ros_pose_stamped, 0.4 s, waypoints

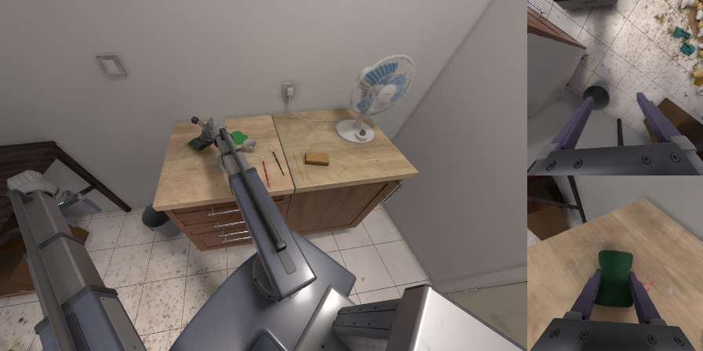R 730 -379 893, 67 12 -74, 17 -99 -1, 47. L 793 170 830, 0 0 -100, 0 100 0, 80. Camera 10 -58 1524, 41 -47 -78, -76 -65 0
right_pose: {position: {x: 0.7298, y: -0.3793, z: 0.8928}, orientation: {x: -0.928, y: -0.079, z: -0.362, w: 0.035}}
right_gripper: {position: 0.0470}
left_pose: {position: {x: 0.7928, y: 0.1697, z: 0.8298}, orientation: {x: 0.000, y: -1.000, z: 0.000, w: 0.000}}
left_gripper: {position: 0.0800}

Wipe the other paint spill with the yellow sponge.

right_pose: {position: {x: 0.7312, y: -0.3881, z: 0.8920}, orientation: {x: -0.928, y: -0.079, z: -0.363, w: 0.033}}
right_gripper: {position: 0.0456}
left_pose: {position: {x: 0.7929, y: 0.1697, z: 0.8298}, orientation: {x: 0.000, y: -1.000, z: 0.000, w: 0.000}}
